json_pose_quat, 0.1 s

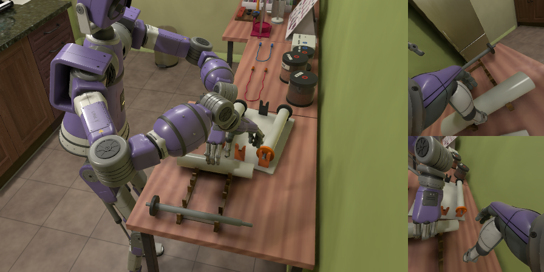R 464 -227 234, 0 0 -100, 78 63 0, 83, tips 15 -2 124, 21 95 125, 4 95 125, -13 96 122. L 377 -107 94, -1 0 -100, 18 98 0, 69, tips 15 -4 124, 21 -89 125, 4 -89 125, -13 -89 121. Base. Camera 409 -1053 954, -5 77 -64, 100 6 -1
{"right": {"position": [0.464, -0.227, 0.234], "rotation": [0.001, 0.431, 0.902, 0.000], "gripper": 0.083, "thumb": [0.015, -0.002, 0.124], "index": [0.021, 0.095, 0.125], "middle": [0.004, 0.095, 0.125], "ring": [-0.013, 0.096, 0.122]}, "left": {"position": [0.377, -0.107, 0.094], "rotation": [0.003, -0.092, -0.996, 0.001], "gripper": 0.069, "thumb": [0.015, -0.004, 0.124], "index": [0.021, -0.089, 0.125], "middle": [0.004, -0.089, 0.125], "ring": [-0.013, -0.089, 0.121]}, "base": [0.000, 0.000, 0.000]}

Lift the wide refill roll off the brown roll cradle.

{"right": {"position": [0.463, -0.227, 0.234], "index": [0.021, 0.096, 0.125], "middle": [0.003, 0.095, 0.125]}, "left": {"position": [0.378, -0.107, 0.066], "rotation": [0.001, -0.092, -0.996, 0.000], "thumb": [0.015, -0.005, 0.124], "index": [0.020, -0.088, 0.125]}}
